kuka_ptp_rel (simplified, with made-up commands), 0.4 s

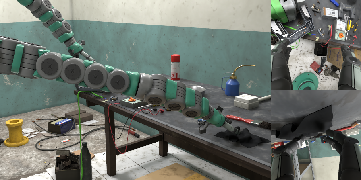R joints 8 36 12 0 52 9 -134, 985 -593 36, 82 -16 -55, 28 95 15, 51, tips 0 -35 146, 12 33 147, -12 33 147. L joints 7 16 4 20 32 10 64, 807 247 192, 47 -25 -85, 12 -93 34, 126, tips 0 76 145, 12 -74 147, -12 -74 147. Camera -93 -1377 530, 58 77 -25, 80 -61 -1

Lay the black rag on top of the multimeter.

R: PTP_REL {A1 7.29, A2 0.46, A3 -4.93, A4 -0.43, A5 -4.69, A6 -0.73, A7 3.23}
R: GRIP(50.6)
L: GRIP(125.8)
